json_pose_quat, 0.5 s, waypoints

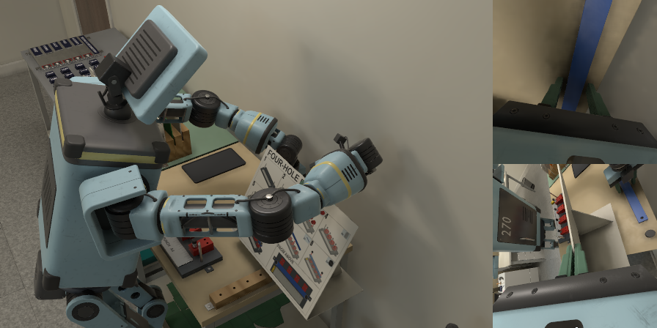R 526 -194 307, -50 53 -68, 85 16 -50, 3. L 595 90 16, -1 0 -100, 97 26 -1, 45. Base. Camera 8 -1278 1280, 25 76 -60, 94 -34 -4
{"right": {"position": [0.526, -0.194, 0.307], "rotation": [0.398, -0.649, -0.648, -0.014], "gripper": 0.003}, "left": {"position": [0.595, 0.090, 0.016], "rotation": [0.006, -0.608, -0.794, 0.003], "gripper": 0.045}, "base": [0.000, 0.000, 0.000]}

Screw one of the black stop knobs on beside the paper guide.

{"right": {"position": [0.526, -0.194, 0.308], "rotation": [0.399, -0.652, -0.644, -0.014], "gripper": 0.000}, "left": {"position": [0.595, 0.090, 0.013], "rotation": [0.005, -0.611, -0.791, 0.002], "gripper": 0.005}, "base": [-0.001, 0.000, 0.000]}
